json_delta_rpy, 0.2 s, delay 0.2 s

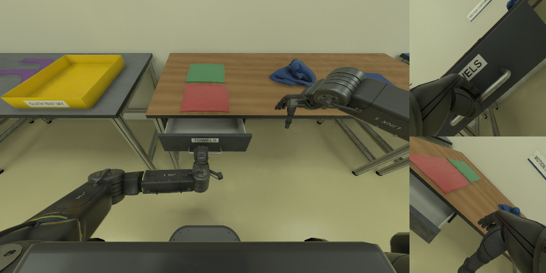R 505 -291 915, 0 0 -100, 100 0 0, 81, tips 13 -10 103, 18 89 104, 3 90 105, -11 90 102, -24 88 86. L 485 1 679, 50 0 -87, -87 1 -50, 0, tips 13 -37 103, 18 -48 104, 3 -47 104, -10 -51 102, -23 -52 92. Base. Head 0 52. Camera 130 -2 1269, 62 0 -79, 0 -100 0

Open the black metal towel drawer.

{"left": {"position": {"x": -5.2, "y": 0.1, "z": 0.1}}}
